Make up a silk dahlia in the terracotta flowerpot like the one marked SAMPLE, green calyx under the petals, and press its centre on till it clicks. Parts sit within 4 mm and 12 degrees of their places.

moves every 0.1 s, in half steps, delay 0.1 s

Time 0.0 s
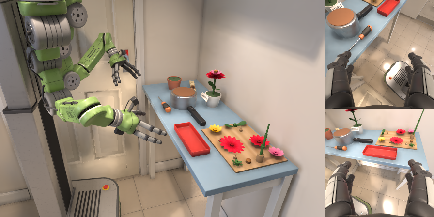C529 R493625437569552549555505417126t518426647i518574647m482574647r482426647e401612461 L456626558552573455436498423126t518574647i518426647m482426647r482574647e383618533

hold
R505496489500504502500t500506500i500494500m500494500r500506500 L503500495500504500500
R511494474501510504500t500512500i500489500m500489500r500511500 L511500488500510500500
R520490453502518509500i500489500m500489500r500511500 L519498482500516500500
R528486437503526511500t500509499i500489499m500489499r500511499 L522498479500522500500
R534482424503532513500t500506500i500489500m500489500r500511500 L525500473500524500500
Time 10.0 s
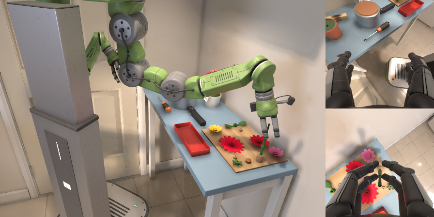C529 R606627433533594490471500404001t518493647i518511647m482512647r482488647e516593461 L453626573562573470459497409126t518574647i518426647m482426647r482574647e389618530

R498496500i500495500m500500499r500500499
R498482500i500495500m500500499r500500499
R498468500t500503498i500497498m500495498r500505498e509492498
R498458500t500508496i500490495m500487496r500513496e511490497
R498456500t500505498i500496497m500492498r500508498
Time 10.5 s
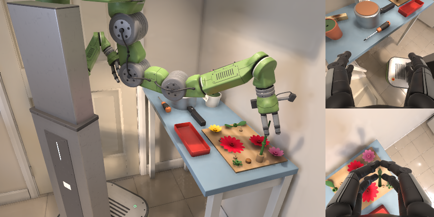C529 R606623433533594490471500404000t518495647i518508647m482511646r482489646e517592461 L453626573562573470459497409126t518574647i518426647m482426647r482574647e389618530

R498456500
R496464499
R496476499i500495498
Rt500503498i500495498
hold
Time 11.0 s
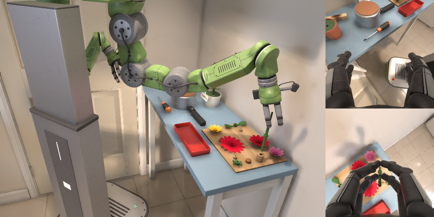C529 R606614433533594490471500404000t518496647i518509646m482511647r482489647e519588460 L453626573562573470459497409126t518574647i518426647m482426647r482574647e389618530

Ri500496498
R497496503 L499500498
R497490520500496500500t500502499 L508500485500506500500
R494482542500490500500 L517498473500512500500
R491474568500484500500 L518498468500514500500
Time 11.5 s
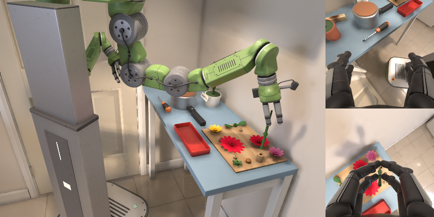C529 R606613436533594491473500404000t518496646i518509646m482511647r482489647e519588461 L454626571561573469457497410126t518574647i518426647m482426647r482574647e389618530

R490468588500480500500 L516500471500512500500
R490462598500476500500 L509500482500508498500
R489462600502476500500
R485462601502476500500
R483462601501476502500
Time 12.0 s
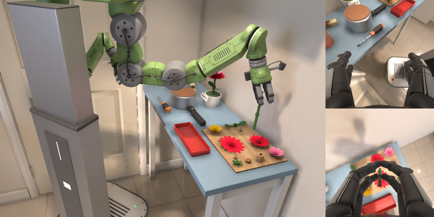C529 R604605460534594497492500400000t518496646i518509646m482511647r482489647e516585469 L457626566559573464450498413126t518574647i518426647m482426647r482574647e389618529

R481462600501476502500e498482532
R479462600500476500500e498484532
R477462599500476500500e498482534
R475462599501476502500
R473462598501478502500
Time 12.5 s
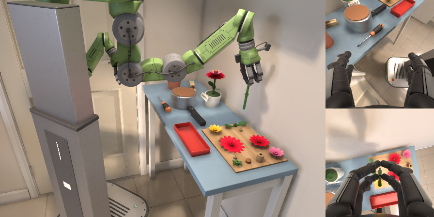C529 R598594490534594505517499401000t518496646i518509646m482511647r482489647e514579480 L457626566559573464450498413126t518574647i518426647m482426647r482574647e389618529

R469460597502478500500
R468462595502476500500
R466462595500476500500
R464462596500478500500
R464460596502478500500
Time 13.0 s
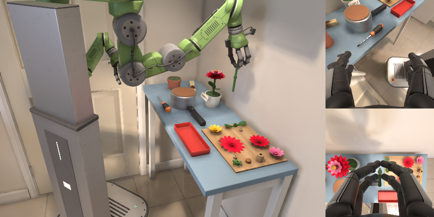C529 R591585514532594511535499406000t518496646i518509646m482511647r482489647e513573487 L457626566559573464450498413126t518574647i518426647m482426647r482574647e389618529

R462462594502478500500e501474537
R460462593502476500500
R456462592502476500500
R454460592500478500500
R453462589500478500500
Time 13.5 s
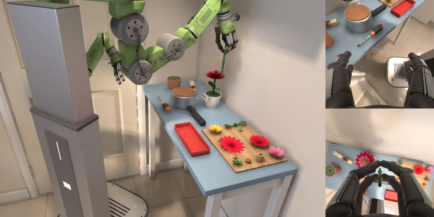C529 R581575540529594517554499416000t518496646i518509646m482511647r482489647e511565497 L457626566559573464450498413126t518574647i518426647m482426647r482574647e389618529

R450468591502476500500
R447488588502478500500e490492541
R443508587500478500500e490512541
R441522586500478500500i500497499e486524540
R440528584502476500500 L498498500
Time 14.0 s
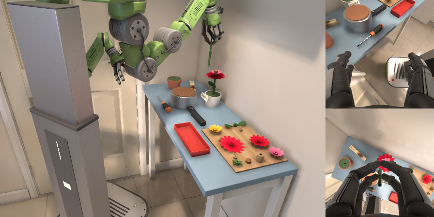C529 R567572565524594522570499428000t518496646i518509646m482511647r482489647e508560508 L457626566559573464450498413126t518574647i518426647m482426647r482574647e389619529

R438530581502476500500
R438530581502478500500e479512534
R438530581502478500500e478504532
R436532581502476500500
R433532578502478500500
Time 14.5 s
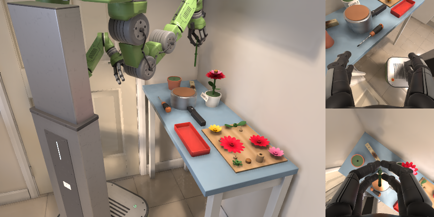C529 R551581587519595527583499445000t518496646i518509646m482511647r482489647e503564517 L457625566559573464450498413126t518574647i518426647m482426647r482574647e389618529

R431530578500482500500
R430530575500484500500
R430532573502484500500
R433542568502484499500
R440552559502484499500
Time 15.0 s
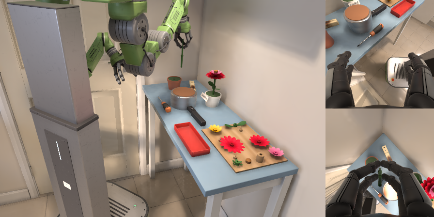C529 R533590609514595529591499459000t518496646i518509646m482511647r482489647e497566527 L457626566559573464450498413126t518574647i518426647m482426647r482574647e389618529

R459558539502490500500e485536519
R479556519e492538506
R493546504e496530499
R499532498e499522496
R501516496
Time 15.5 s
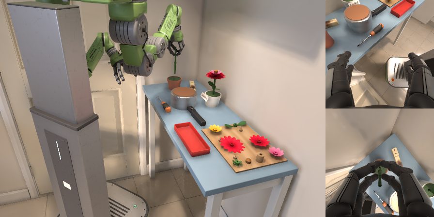C529 R525604617512595530594499465000t518496646i518509646m482511647r482489647e493574531 L457626566559573464450498413126t518574647i518426647m482426647r482574647e389619529

hold
hold
R499500498
hold
hold
hold
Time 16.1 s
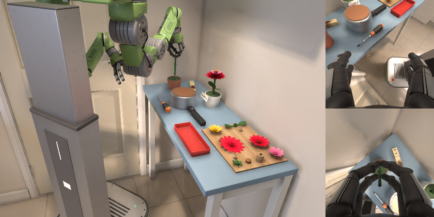C529 R525606617512594531594500465000t518496646i518509646m482511647r482489647e493576530 L457625566559573464450498413126t518574647i518426647m482426647r482574647e389619529

hold
hold
R501498496 L501500496
hold
R501498496 L500498498
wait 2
R497512495
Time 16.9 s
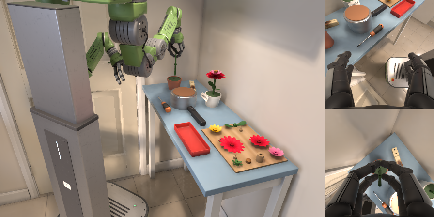C529 R526605616512594530594500465000t518496646i518509646m482511647r482489647e493576530 L457625566559573464450498413126t518574647i518426647m482426647r482574647e389619529

R493526494502500499500
R493528496
R497520497
R499516498
R500518498
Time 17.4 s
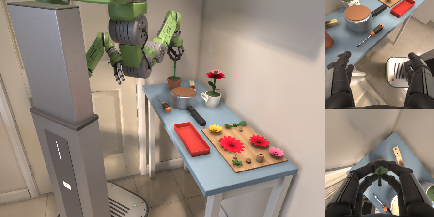C529 R525611616513594531594499465000t518496646i518509646m482511647r482489647e492580529 L457625566559573464450498413126t518574647i518426647m482426647r482574647e389619529

R500524498
R499530498
R499532496
R499532498
R499522498
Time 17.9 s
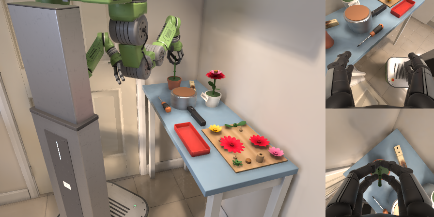C529 R525618616512594531594499465000t518496646i518509646m482511647r482489647e491583527 L457625566559573464450498413126t518574647i518426647m482426647r482574647e389619529

hold
hold
hold
Rt500500499i500498499m500495498r500505498
Rt500492500i500505500m500502499r500498499
R500498498t500484501i500512501m500509500r500491500
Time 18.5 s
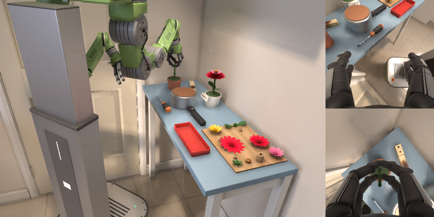C529 R525621616513594531594499465000t518495646i518509646m482511647r482489647e491585527 L457625566559573464450498413126t518574647i518426647m482426647r482574647e389619529

Rt500483501i500514501m500511500r500489500
Rm500510500r500490500
Ri500505500m500505500r500495500
hold
Rt500501500
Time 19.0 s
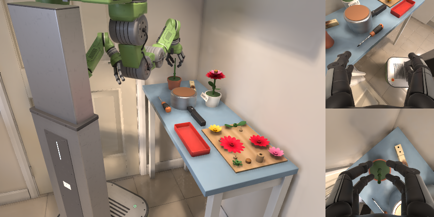C529 R525621616513594531594499465029t518477647i518522647m482522647r482478647e491585527 L457625566559573464450498413126t518574647i518426647m482426647r482574647e389619529

R499486498
R499466498
R499442498
R499422498i500499500
R499422498
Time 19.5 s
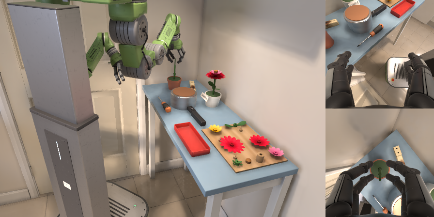C529 R525612616513594532594499465028t518478647i518523647m482522647r482478647e492581528 L457625566559573464450498413126t518574647i518426647m482426647r482574647e389619529

R500438498
R500462498
R500482498
hold
hold
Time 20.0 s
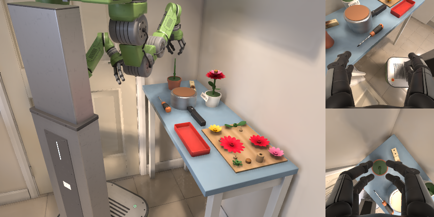C529 R525601616512594531594499465027t518478647i518522647m482522647r482478647e492573530 L457625566559573464450498413126t518574647i518426647m482426647r482574647e389619529

hold
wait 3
R513496481500504500500t500497500i500503500m500503500r500497500
R528492462500508500500
R546490441502514500500
R558492426502522500500
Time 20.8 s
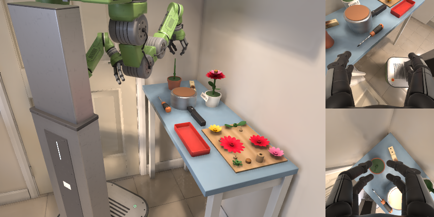C529 R529600611514594531592499461032t518476647i518524647m482524647r482476647e493574528 L457626566559573464450498413126t518574647i518426647m482426647r482574647e389619529

R566494418500526500500
R567496416498524500500
R565496413498524500500
R563494413500524500500
R563494413500524500500
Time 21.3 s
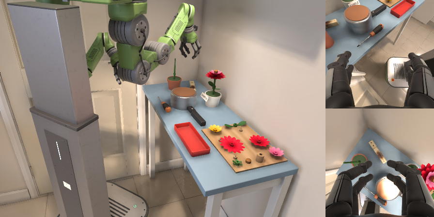C529 R546599589520594528581500442033t518475647i518525647m482525647r482475647e497576515 L457625566559573464450498413126t518574647i518426647m482426647r482574647e389619529

R562494410500524498500
R559494412499524498500
R558496409498524500500
R556498409500524500500
R554498408500524500500
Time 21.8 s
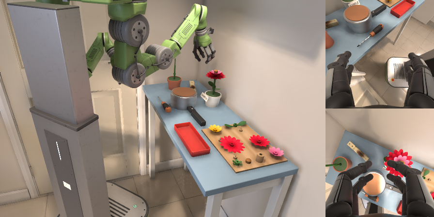C529 R563598565526593524566500425033t518475647i518525647m482525647r482475647e499577504 L457625566559573464450498413126t518574647i518426647m482426647r482574647e389619530

R552498408499524498500
R552500406499526498500
R551502405500526498500
R550506407500526500500
R547522411498524500500
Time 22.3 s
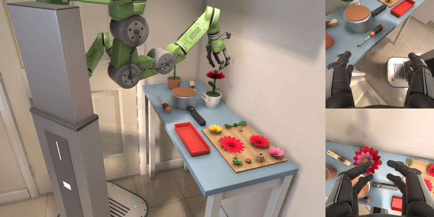C529 R578598540532593518548501412033t518475647i518525647m482525647r482475647e501579494 L457625566559573464450498413126t518574647i518426647m482426647r482574647e389619530

R542542416498520500500
R535560424499516498500
R530572429499516498500
R527578435500514498500
R524580438500512498500
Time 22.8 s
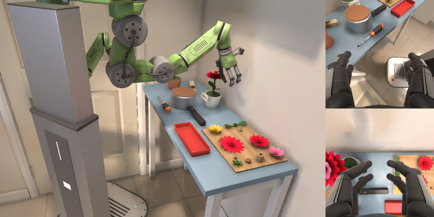C529 R588613519534593512532500405033t518475647i518525647m482525647r482475647e502586487 L457625566559573464450498413126t518574647i518426647m482426647r482574647e389619530

R524582438499512498500
R526582438499512498500
R525580440500512498500
R522572446500512498500
R517556457499510498500
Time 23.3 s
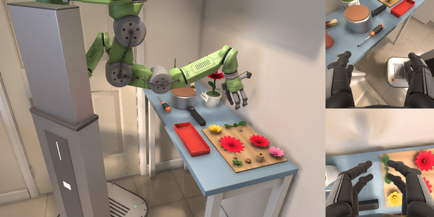C529 R596637501536593508520501402033t518475647i518525647m482525647r482475647e500597481 L458625566559573464450498413126t518574647i518426647m482426647r482574647e389619530

R509538471499506498500
R503518486
hold
R498498500
hold
hold
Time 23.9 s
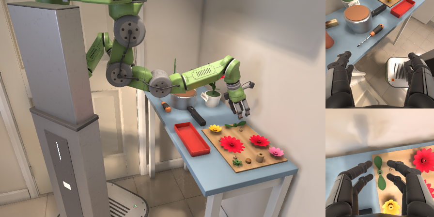C529 R598642497537593506518500402033t518475647i518525647m482525647r482475647e500599480 L457625566559573464450498413126t518574647i518426647m482426647r482574647e389619530

hold
hold
R496498501
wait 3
R500516500e498496500
R500536500
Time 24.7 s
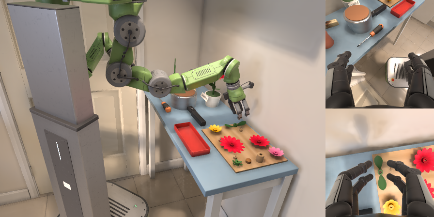C529 R598642498537593506518500402033t518475647i518525647m482525647r482475647e500599480 L457625566559573464450498413126t518574647i518426647m482426647r482574647e389619530

R499548498
R499548498
R499536498
R498526500
hold
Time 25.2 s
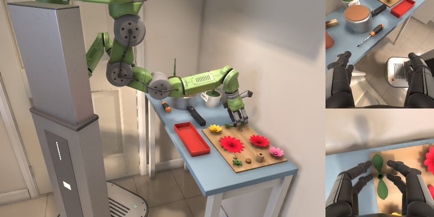C529 R598654497537593506518500402033t518475647i518525647m482525647r482475647e499601480 L458625566559573464450498413126t518574647i518426647m482426647r482574647e389619530

R496502499
hold
R498498500
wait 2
Rt500504500i500497500m500497500r500503500
Rt500506500i500495500m500495500r500505500
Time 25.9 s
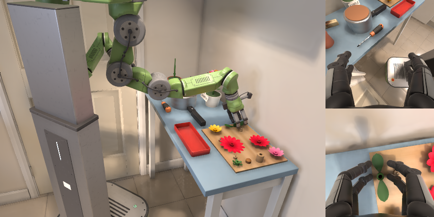C529 R598655498537593506518500402033t518475647i518525647m482525647r482475647e499602480 L457625566559573464450498413126t518574647i518426647m482426647r482574647e389619530

Ri500495500m500495500r500505500
Rt500506500i500495500m500495500r500505500
Ri500495500m500495500r500505500
Rt500502499i500497499m500497499r500503499
Rt500506498i500491497m500491497r500509497
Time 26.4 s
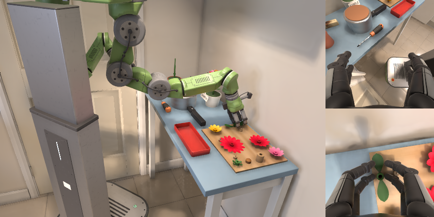C529 R598655498537593506518500402017t518484647i518518647m482518647r482482647e499602480 L457625566559573464450498413126t518574647i518426647m482426647r482574647e389619530

Rt500502499i500498499m500498499r500502499
Rt500505499i500493498m500493498r500507498
R498488500t500507498i500490497m500487496r500512496
R498478500t500509496i500487495m500484494r500516494
R498464500t500495501i500505502m500500501r500500501
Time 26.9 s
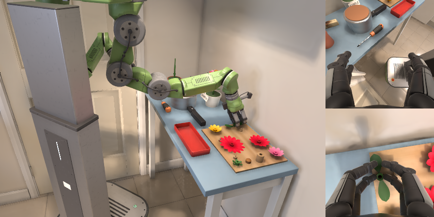C529 R598654498537593506518500402004t518490645i518510644m482515646r482485646e499601480 L458625566559573464450498413126t518574647i518426647m482426647r482574647e389619530

R496456499
R498452500t500493503
R498456500
R498470500
hold
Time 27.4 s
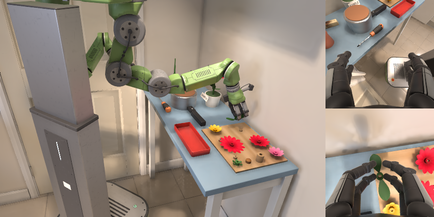C529 R598643498537593506518500402013t518485647i518514646m482516647r482484647e500598480 L457625566559573464450498413126t518574647i518426647m482426647r482574647e389619530

Rr500502500
Rm500498500
R498496500
R493480511500498500500
R488462524500494500500m500498499r500503499
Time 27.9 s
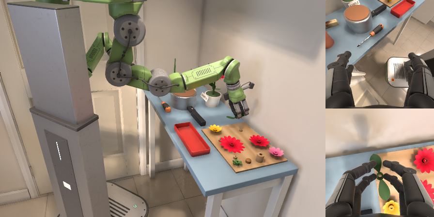C529 R598643498537593506518500402014t518485647i518515646m482516647r482484647e500597480 L458625566559573464450498413126t518574647i518426647m482426647r482574647e389619530

R480440540500490500500
R473424551500486500500m500497499
R471414557500484500500m500497499
R471414559500484502500r500503499e512476519
R470414561501484502500e517482521
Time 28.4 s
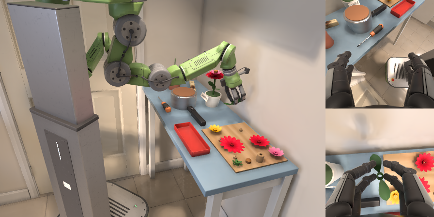C529 R593627509537592510527499404014t518485647i518515646m482516647r482484647e499592483 L457625566559573464450498413126t518574647i518426647m482426647r482574647e389619530

R472412561501484502500e525484525
R470414561500484502500e522476528
R467418564500484502500m500497499e519470530
R462430571500482502500m500497498r500503498e513470532
R457444580500480500500m500496498e508472533
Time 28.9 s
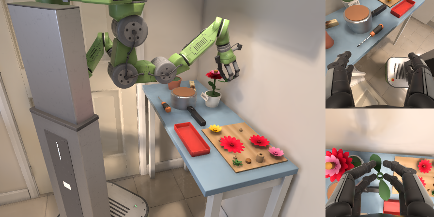C529 R585604526534593515541499409014t518485647i518515646m482516647r482485647e504586489 L458625566559573464450498413126t518574647i518426647m482426647r482574647e389619530

R451464587500478500500e498480532
R447484590501476502500e494488532
R444494591501474502500
R444498591500472502500
R444498591500474500500
